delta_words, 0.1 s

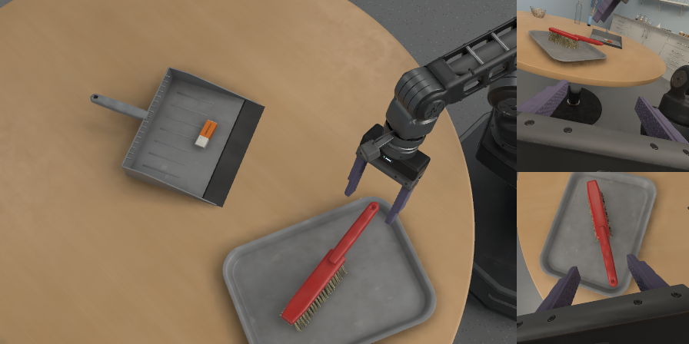R 93 1427 550, -27 90 -34, -78 0 63, 77. L 499 1495 430, -88 27 40, 41 -4 91, 110. Camera 2346, -7 92 39, 100 8 0

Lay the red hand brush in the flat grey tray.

R right 7 up 12 away 6 tipaway 0 L right 0 tipaway 0
